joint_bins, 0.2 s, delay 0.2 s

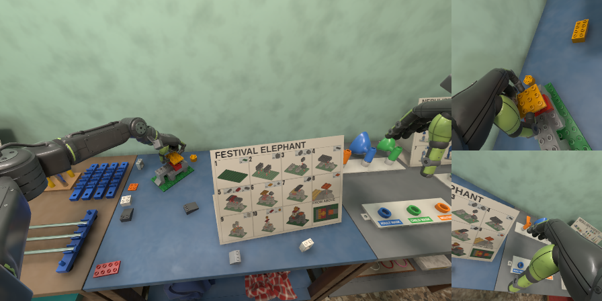R joints 91 67 -56 114 -102 96 -138, 452 -308 355, -1 0 -100, 100 1 -1, 96, tips 15 -12 123, 21 106 124, 4 106 125, -13 107 122, -28 104 102. L joints 81 49 -95 65 104 -42 -24, 622 317 82, 0 1 -100, -85 53 0, 27, tips 16 -18 107, 16 -75 107, 6 -45 63, -10 -42 56, -22 -42 51. Torso joints 401. Base. Camera 107 14 599, 75 13 -65, 17 -99 0

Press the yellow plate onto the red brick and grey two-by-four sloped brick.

128 128 128 128 128 128 128 255 128 128 128 128 128 128 128 128 128 128 128 128 128 128 128 126 127 132 122 135 124 123 31 129 127 127 128 128 128 128 128 128 128 128 128 128 128 128 128 128 128 128
